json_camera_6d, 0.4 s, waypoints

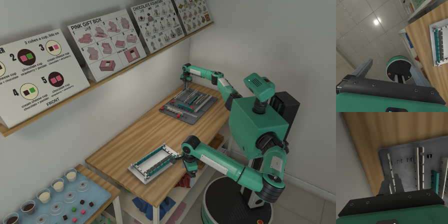R 176 -251 2489, -1 81 59, 82 35 -45, 15. L 102 320 1279, -2 81 59, -25 -57 78, 110. Base. Camera 1329, 2 -81 -59
{"right": {"position": [0.176, -0.251, 2.489], "rotation": [0.569, -0.480, 0.668, 0.823, 0.346, -0.452], "gripper": 0.015}, "left": {"position": [0.102, 0.320, 1.279], "rotation": [-0.969, 0.131, -0.211, -0.248, -0.575, 0.780], "gripper": 0.110}, "base": [0.000, 0.000, 0.000]}

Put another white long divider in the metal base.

{"right": {"position": [0.174, -0.220, 2.509], "rotation": [0.564, -0.481, 0.672, 0.826, 0.345, -0.446], "gripper": 0.015}, "left": {"position": [0.102, 0.320, 1.279], "rotation": [-0.969, 0.130, -0.212, -0.248, -0.575, 0.779], "gripper": 0.110}, "base": [0.000, 0.000, 0.000]}
